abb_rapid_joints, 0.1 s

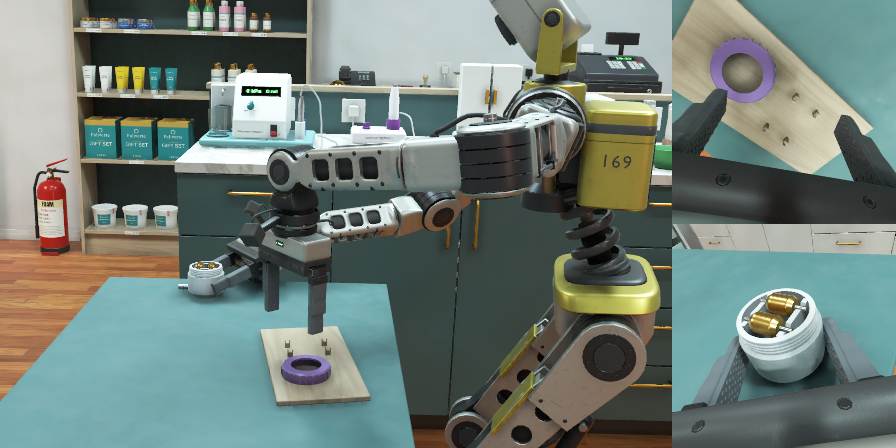R joints 42 -9 -45 50 -122 19 -37, 613 161 24, 61 73 -31, 76 -65 0, 64. L joints 109 83 -118 107 -90 80 77, 375 418 82, 0 0 -100, 80 -60 0, 96. Torso joints 355. Base. Camera 55 1449 493, 24 -94 -25, -97 -25 3
T_ROB_R: MoveAbsJ [42.2,-8.6,-44.5,49.6,-121.7,18.6,-37.0], vmax, fine, tool0;
T_ROB_R: g_MoveTo 64.0;
T_ROB_L: MoveAbsJ [108.8,82.5,-117.8,107.1,-90.4,80.3,76.9], vmax, fine, tool0;
T_ROB_L: g_MoveTo 95.9;
Set_torso [355.4];
Set_base [0.0,0.0,0.0];

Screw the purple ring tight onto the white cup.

T_ROB_R: g_MoveTo 54.0;
T_ROB_L: MoveAbsJ [108.2,90.2,-117.6,108.9,-93.2,80.9,76.3], vmax, fine, tool0;
